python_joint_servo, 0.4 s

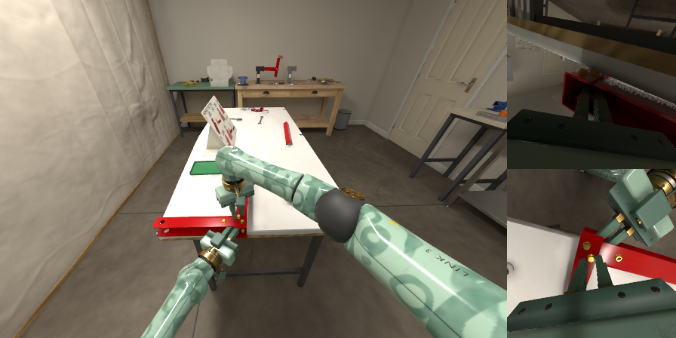R joints 86 -10 -78 46 107 -114 62, 562 54 80, -2 -3 -100, -50 87 -2, 17. L joints 8 9 -24 99 56 -7 -42, 546 57 42, 87 -49 0, 49 87 -4, 10. Torso joints 281. Base. Head 0 35. Camera 178 0 533, 82 0 -57, 0 -100 0
right.servo_j([1.503, -0.178, -1.356, 0.802, 1.875, -1.984, 1.080])
right.gripper.move(0.017)
left.servo_j([0.145, 0.149, -0.414, 1.734, 0.974, -0.129, -0.739])
left.gripper.move(0.010)
torso.move(0.281)
base.move(0.000, 0.000, 0.000)
head.move(0.001, 0.612)

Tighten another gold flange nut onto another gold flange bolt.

right.servo_j([1.462, -0.182, -1.276, 0.831, 1.818, -2.046, 0.228])
left.servo_j([0.145, 0.149, -0.415, 1.734, 0.974, -0.128, -0.739])
left.gripper.move(0.000)
